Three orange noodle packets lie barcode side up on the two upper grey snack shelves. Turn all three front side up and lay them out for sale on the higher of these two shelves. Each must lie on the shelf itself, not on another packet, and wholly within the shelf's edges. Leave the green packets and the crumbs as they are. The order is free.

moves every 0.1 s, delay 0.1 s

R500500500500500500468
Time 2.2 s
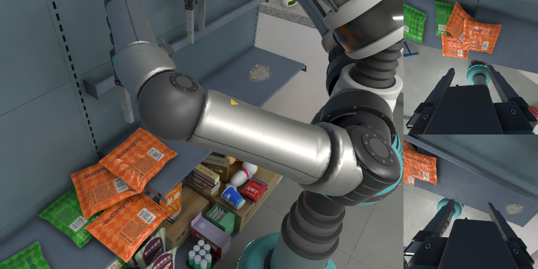C543 R496610476501600500535500594080e561566480 L464615396499600501534500594080e490566334

R498504497498500502500
R495509493496501505500
R490519486491502509500
R485528478486503514500
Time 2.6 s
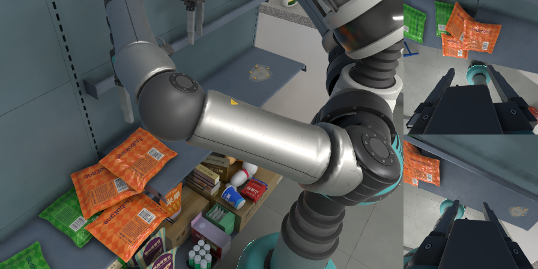C543 R494614473493600493536508593048e563569482 L464615396499600501534500594080e490566334

R481536473483504517500
R479538470481504519500
R479538469480504519500
R479538469479504519500
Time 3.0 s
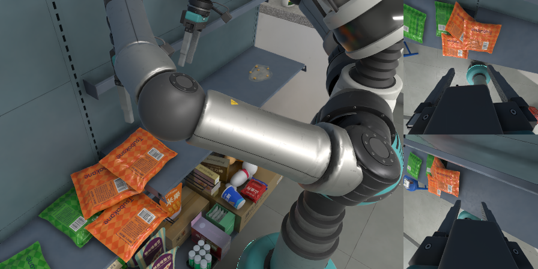C543 R485630460468589469535542584048e571582488 L464615396499600501534500594080e490566334

R479538469479504519500e513528506
R479537469479503519500
R479537470480503518500
R480538471480503517500
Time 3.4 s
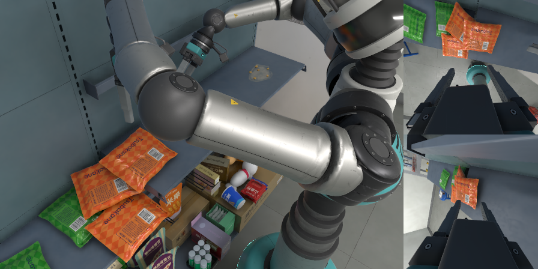C543 R477647447445564447523573565048e575595490 L464615396499600501534500594080e490566334

R482534475484503513500e494547494
R486527481490502509500e497548491
R489522484493501507500e500551487
R491520487494501506500e502550484
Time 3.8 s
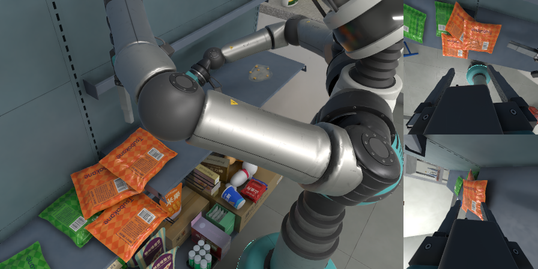C543 R470659437435545438512586550048e573615486 L464615396499600501534500594080e490566334

R493518489495501504500e502542483
R495513492e501529486
R497506497499501501500
hold
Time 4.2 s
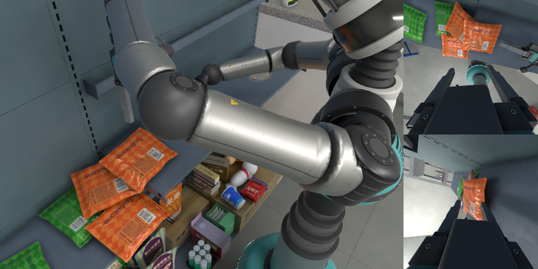C543 R468664434433540437510588546048e574628480 L464615396499600501534500594080e490566334

R500500500
hold
R500501499
R499506499e500508495
R498512498500499500500e500517490
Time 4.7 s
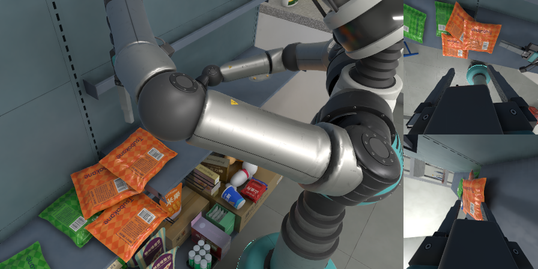C543 R468665433433539437509589545048e574630480 L464615396499600501534500594080e490566334

R498518498e500526483
R496519496e499529479
R494515493e496520483
R491509490e492509489
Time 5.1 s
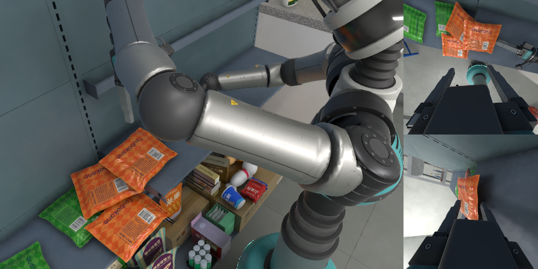C543 R466672431434539436509589545048e573640472 L464615396499600501534500594080e490566334

R489504488
R488501486
R488500486
R489499488
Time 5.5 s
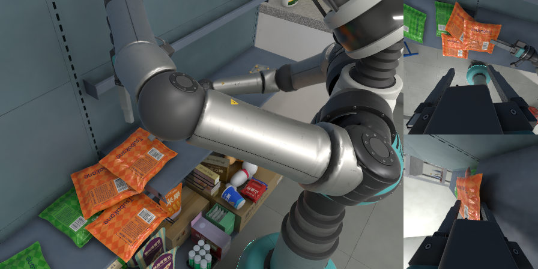C543 R461673426434539436509589546048e568641469 L464615396499600501534500594080e490566334

R492500491
R494500494
R497500497
hold
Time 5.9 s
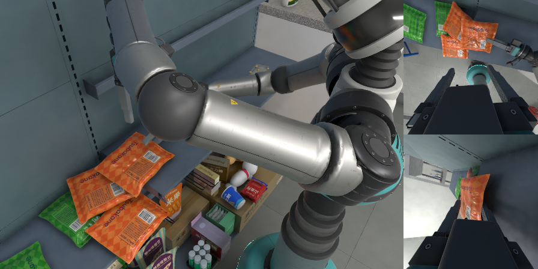C543 R459674423433539437509589546048e565641467 L464615396499600501534500594080e490566334

hold
R500500500500500500492
hold
hold
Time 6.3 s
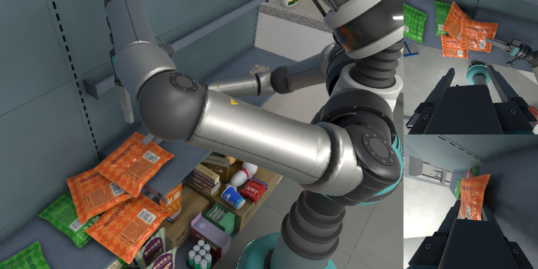C543 R459673423433539437509589546040e565641467 L464615396499600501534500594080e490566334

R500500500500500500492
hold
R500500500500500500492
hold
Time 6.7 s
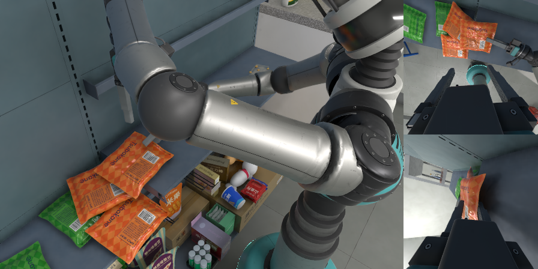C543 R459673423433539437509589546025e565641467 L464615396499600501534500594080e490566334

R500500500500500500492
hold
R500500500500500500493
hold
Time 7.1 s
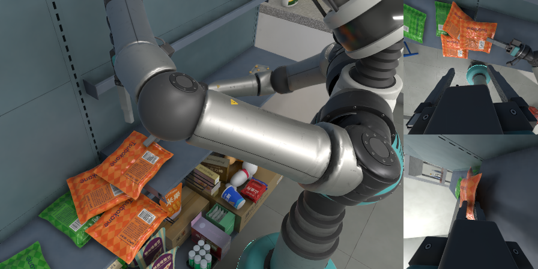C543 R459674423433540437509589546010e565641467 L464615396499600501534500594080e490566334

R500499500500500500496
hold
R500500500500500500497
hold
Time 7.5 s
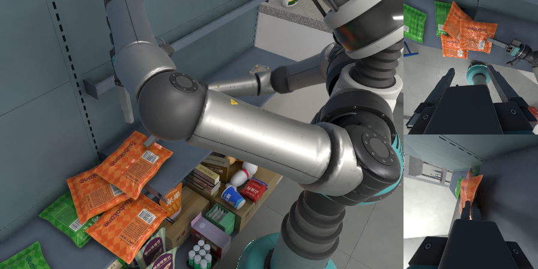C543 R459673423433540437509588546002e565641468 L464615396499600501534500594080e490566334

hold
hold
hold
hold
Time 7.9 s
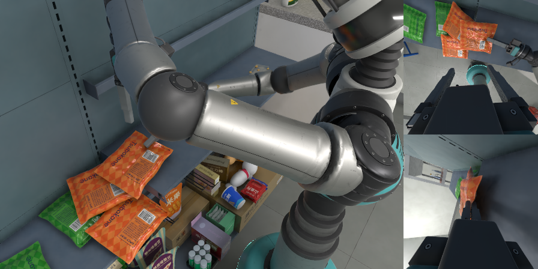C543 R459673423433540437509589546002e565641468 L464615396499600501534500594080e490566334

hold
R500494499502500499500 L499506496503500499470
R499486498503500496500 L498514491506500499500
R497475496506500493500 L496524484510500498500
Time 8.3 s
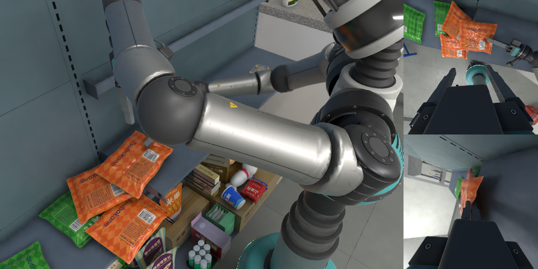C543 R458671422434542438511587548002e564639469 L464618394500600505534496594065e489568330

R495467495509500491500 L495533479514500497500
R493461494511500489500 L494539474516500496500
R492459494512500488500 L494541473517500496500
R495460498512501487500 L494541473518501496500
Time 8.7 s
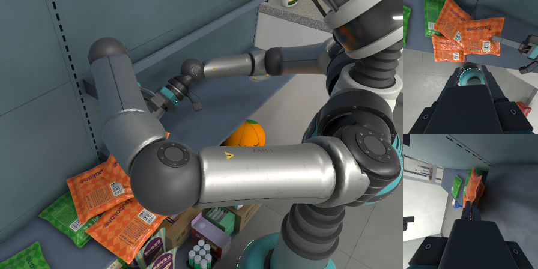C543 R456655420442561446524576561002e554625474 L461634384505596527534473590050e490581308

R502463506513502487500 L494540473518501496500e517531455
R514471519514502488500 L494540472518500496500e519528461
R525480532514502488500 L493540473517500496500e519525468
R532490540513501487500 L493540472517500496500
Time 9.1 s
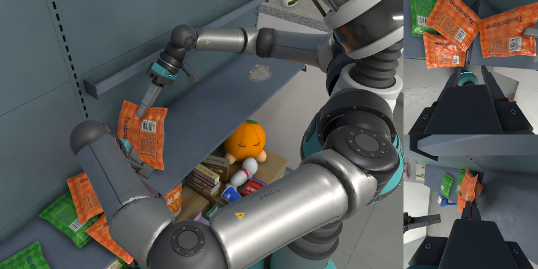C543 R461642428453580463538556573002e549611476 L459651372510585551532448579050e498594292

R536497543513501487500 L493540472517500497500
R537501544514501487500 L493539472517500497500
R538503545514502487500 L493539472517500497500
R537504545514502487500 L493539472516501497500
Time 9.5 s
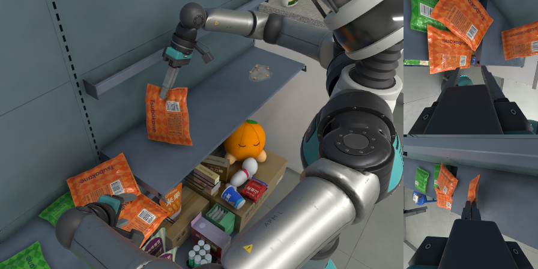C543 R476642447469593481548533581002e555604482 L456668360514569571529428564050e503605287

R536503545514502488500 L494538472515501498500
R534503541513501489500 L494534476513500499500
R531502537512501490500 L494530478509500499500e498535523
R530502538512502490500 L495525481506500499500e495533528
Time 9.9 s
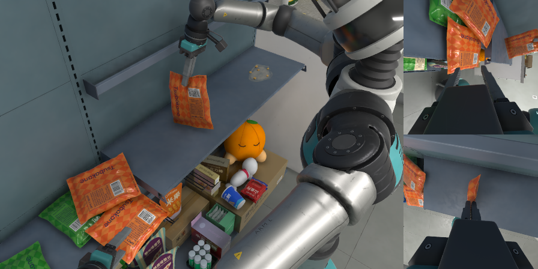C543 R491643465484599501553508584002e562600486 L453683349517554583527417548050e503620294

R533501542513502489500 L497521485504500499500e494526531
R536502544514502488500 L497513491503500500500
R537502545515502488500 L499506496
R537501545515502488500
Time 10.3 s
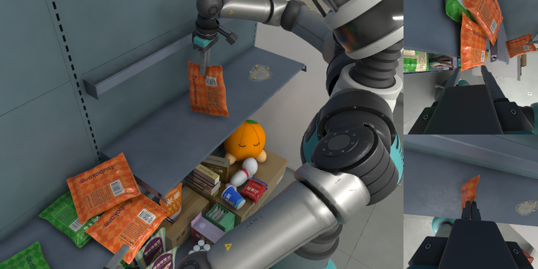C543 R506644484500598521555482582002e569598488 L453689344518549585526414544050e500627305

R538500545515502488500
R538500546515502488500
R537500546515502488500
R536499544515502488500
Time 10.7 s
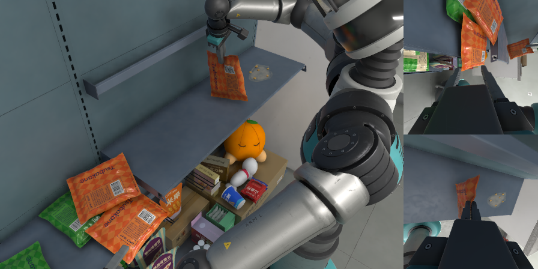C543 R522644504518589542552456573002e577597490 L452689344517549585526414544050e500627304

R536500543515501489500
R530503535513501490500
R519508522511501492500
R505515506508501494500
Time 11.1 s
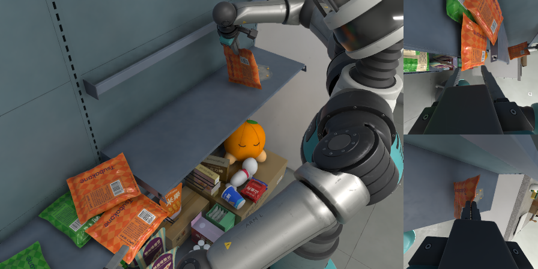C543 R534645519531576557545436562002e583598491 L452689344517549585526414544050e500627304

R493523489505501496500
R484528479504500497500
R480532474503500497500e469507494
R481535474503500498500e465502492
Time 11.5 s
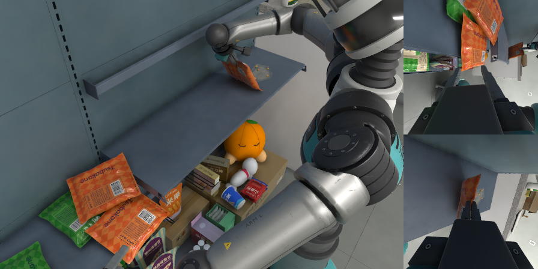C543 R529657512535570562541429557002e573602489 L452689344517550585526414544050e500627304

R482535475503500498500e464499490
R485534479502500498500e466504488
R488530484
R492525488500500500500
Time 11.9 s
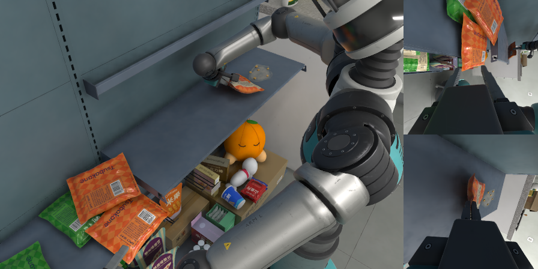C543 R523671503537567565539426554002e559604484 L452689344517550585526414544050e500627304

R495517493
R497510497
hold
hold
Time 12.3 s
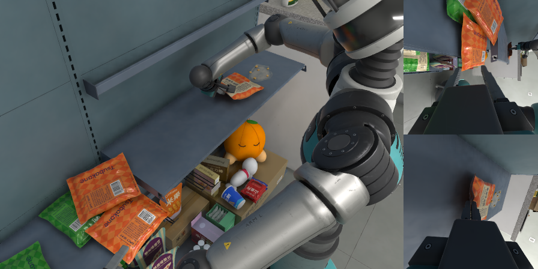C543 R521676501537567565539426554002e556607482 L452689344517549585526414544050e500627304

hold
hold
hold
hold
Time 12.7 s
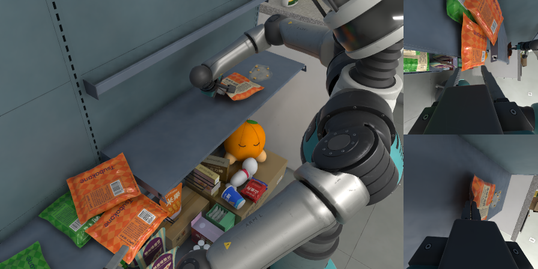C543 R521676501537567565539426554002e557607482 L452689344517549585526414544050e500627304

hold
hold
hold
hold
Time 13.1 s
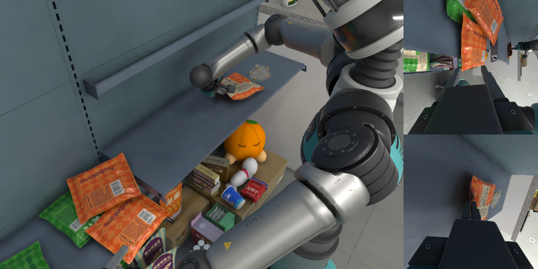C543 R521676501537567565539426554002e557607482 L452689344517549585526414544050e500627304

hold
hold
hold
hold
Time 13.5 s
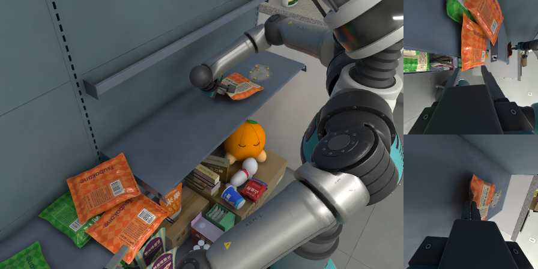C543 R521676501537567565539426554002e557607482 L452689344517549585526414544050e500627304

hold
hold
hold
hold
hold
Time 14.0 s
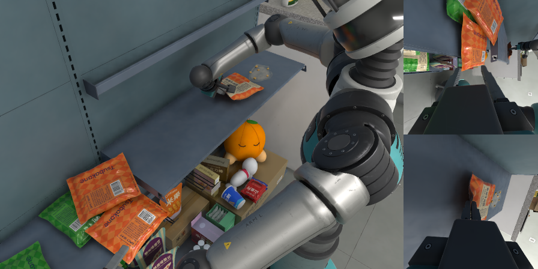C543 R521676501537567565539426554002e557607482 L452689344517549585526414544050e500627304

hold
hold
hold
hold
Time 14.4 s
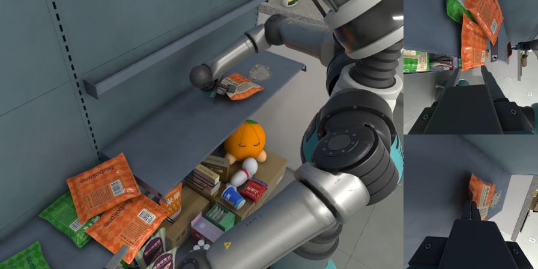C543 R521676501537567565539426554002e557607482 L452689344517549585526414544050e500627304

hold
hold
hold
hold
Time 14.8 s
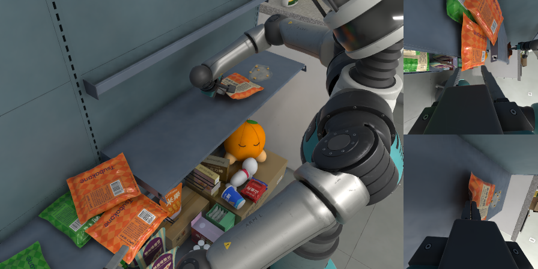C543 R521676501537567565539426554002e557607482 L452689344517549585526414544050e500627304

hold
hold
hold
hold
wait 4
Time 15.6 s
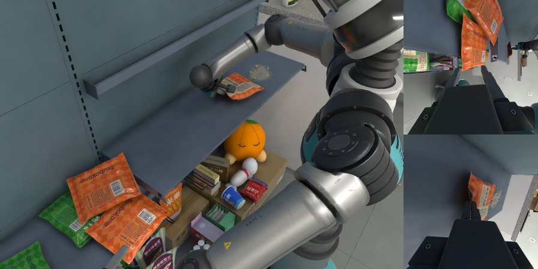C543 R521676501537567565539426554002e557607482 L452689344517549585526414544050e500627304

hold
hold
hold
hold
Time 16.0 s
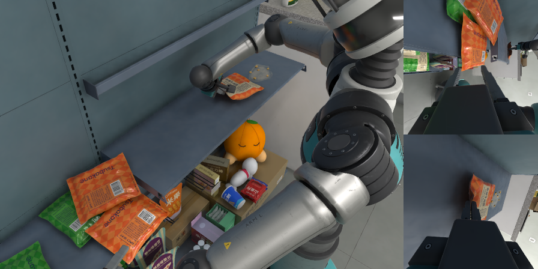C543 R521676501537567565539426554002e557607482 L452689344517549585526414544050e500627304

hold
hold
hold
hold
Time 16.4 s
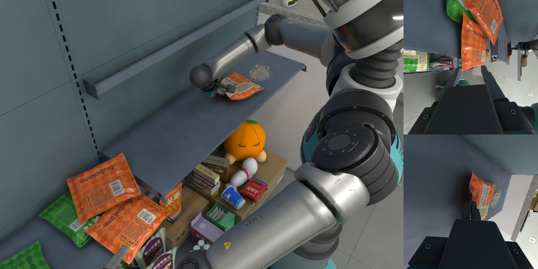C543 R521676501537567565539426554002e557607482 L452689344517549585526414544050e500627304

hold
hold
hold
hold
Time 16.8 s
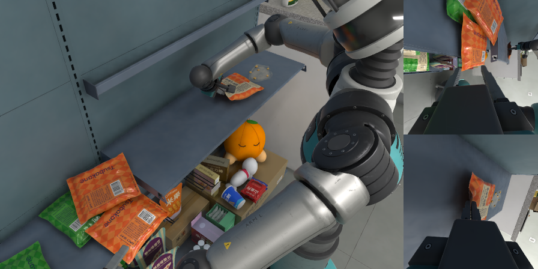C543 R521676501537567565539426554002e557607482 L452689344517549585526414544050e500627304

hold
hold
hold
hold
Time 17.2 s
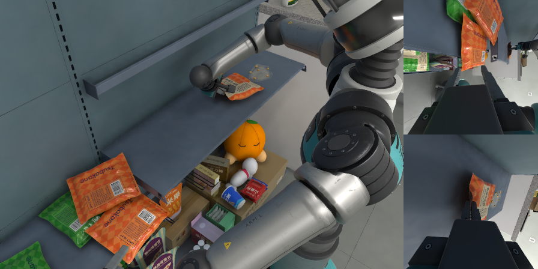C543 R521676501537567565539426554002e557607482 L452689344517549585526414544050e500627304

hold
hold
hold
hold
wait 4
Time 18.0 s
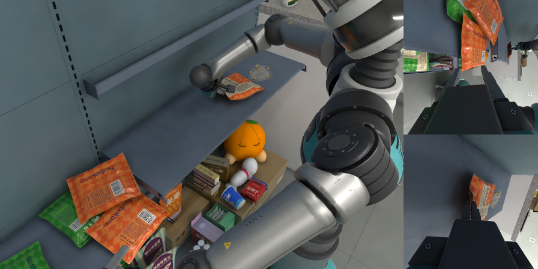C543 R521676501537567565539426554002e557607482 L452689344517549585526414544050e500627304

hold
hold
hold
hold
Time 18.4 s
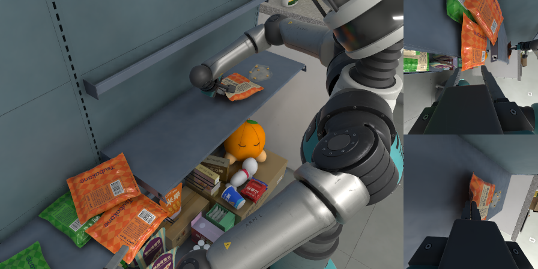C543 R521676501537567565539426554002e557607482 L452689344517549585526414544050e500627304

hold
hold
hold
hold
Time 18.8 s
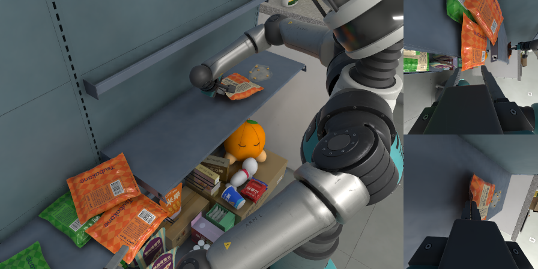C543 R521676501537567565539426554002e557607482 L452689344517549585526414544050e500627304

hold
hold
hold
hold
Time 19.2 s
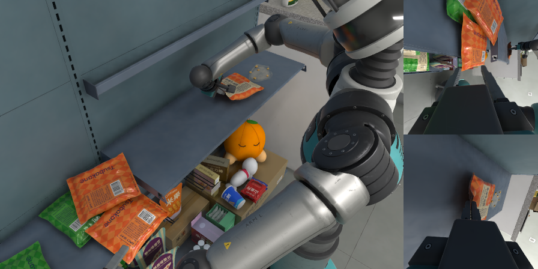C543 R521676501537567565539426554002e557607482 L452689344517549585526414544050e500627304

hold
hold
hold
hold
